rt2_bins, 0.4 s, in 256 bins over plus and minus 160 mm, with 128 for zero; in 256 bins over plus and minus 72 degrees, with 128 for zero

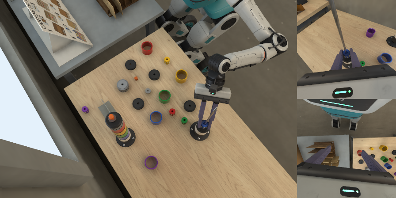R 300 53 298, 0 0 -100, 0 100 0, 128. L 371 691 134, 41 57 -71, 81 -58 0, 27. Base. Camera 632 824 1132, -10 -31 -94, -91 41 -4

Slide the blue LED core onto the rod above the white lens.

0 128 128 128 128 128 128 0 128 128 121 128 128 128 163 128 128 128
